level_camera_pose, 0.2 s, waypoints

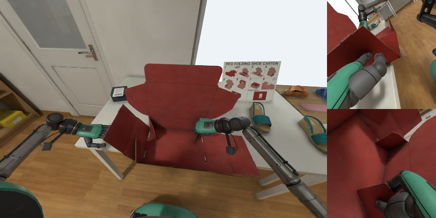R 188 512 342, 5 95 32, -96 -4 27, 0, tips 16 44 123, 19 58 126, 5 52 126, -13 47 121, -28 48 108. L -293 505 280, 27 96 -2, -96 27 -6, 43, tips 56 -91 68, 26 -146 93, 5 -152 103, -18 -145 98, -38 -123 85. Base. Head 7 39. Camera 1356, -1 69 73, 100 1 0
R547628335505595532404496527000t500500500i500500500m500500500r500500500l500500500 L427626320527596498404527494043t500500500i500500500m500500500r500500500l500500500 B500500500 E500500

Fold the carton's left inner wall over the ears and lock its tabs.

R547627336505595530404497527000t503530484i500479491m500488494r501497499 L430622325527596499404527503042t499500500i501503505m500498498
